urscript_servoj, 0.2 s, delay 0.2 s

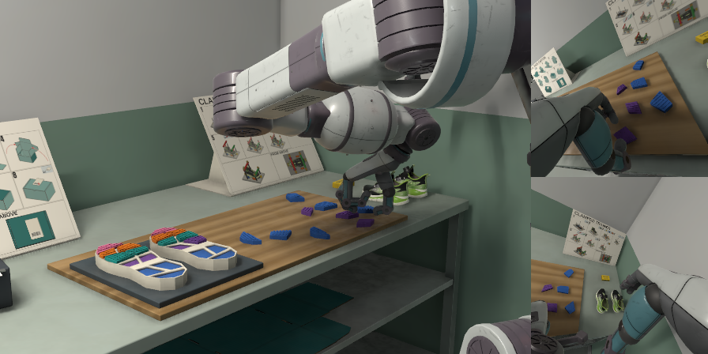R joints 72 48 -49 120 -130 96 -125, 651 -183 334, 0 0 -100, 100 0 0, 119, tips 21 -14 152, 30 130 154, 6 130 155. L joints 79 19 -96 101 43 -108 134, 612 -14 40, -1 0 -100, -61 -79 1, 21, tips 24 -29 133, 25 -87 135, 9 -54 93. Torso joints 556. Base. Camera -872 719 539, 92 -30 -24, -31 -95 0
servoj([1.2537, 0.8365, -0.8566, 2.0979, -2.2732, 1.6757, -2.1883]) # right
rq_move(0) # right
set_thumb([0.021, -0.014, 0.152]) # right
set_index([0.030, 0.130, 0.154]) # right
set_middle([0.006, 0.130, 0.155]) # right
servoj([1.3817, 0.3375, -1.6749, 1.7543, 0.7481, -1.8850, 2.3426]) # left
rq_move(210) # left
set_thumb([0.024, -0.029, 0.133]) # left
set_index([0.025, -0.087, 0.135]) # left
set_middle([0.009, -0.054, 0.093]) # left
set_torso([0.556])
set_base([0.000, 0.000, 0.0000])

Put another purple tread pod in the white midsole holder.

servoj([1.3651, 0.3356, -1.6827, 1.7365, 0.7293, -1.8668, 2.3409]) # left
rq_move(211) # left
set_base([0.000, 0.000, 0.0002])
